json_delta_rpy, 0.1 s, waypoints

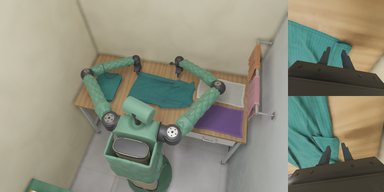R 861 -149 919, -5 -1 -100, 100 -1 -5, 34. L 814 273 910, 0 0 -100, 100 -1 0, 36. Base. Camera -510 -339 2698, 49 22 -84, 27 -96 -10

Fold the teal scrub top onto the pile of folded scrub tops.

{"right": {"position": {"x": 11.0, "y": -10.7, "z": -35.9}, "rotation": {"roll": 0.3, "pitch": 1.9, "yaw": 0.0}}, "left": {"position": {"x": 4.6, "y": -7.4, "z": -31.5}, "rotation": {"roll": 0.0, "pitch": -0.1, "yaw": 0.0}}, "base": {"forward": 0.0, "left": -0.2, "turn_left": 0.0}}
